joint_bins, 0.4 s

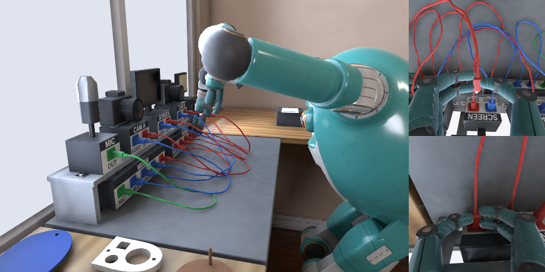R joints 120 61 -89 99 91 -73 -27, 569 -133 30, 17 3 -99, -3 100 2, 7, tips 0 -13 129, 12 11 130, -12 11 130. L joints 122 69 -65 122 99 -96 -9, 453 133 159, 20 -1 -98, 1 100 0, 7, tips 0 13 129, 12 -11 130, -12 -11 130. Torso joints 358. Base. Camera 227 986 346, 26 -93 -27, -96 -27 -1

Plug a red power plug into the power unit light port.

127 127 128 124 128 128 126 1 128 128 128 128 128 128 128 128 128 128 128 128 127 128 128 127 0 128 128 128 128 128 128 128 128 128 128 128 128 128
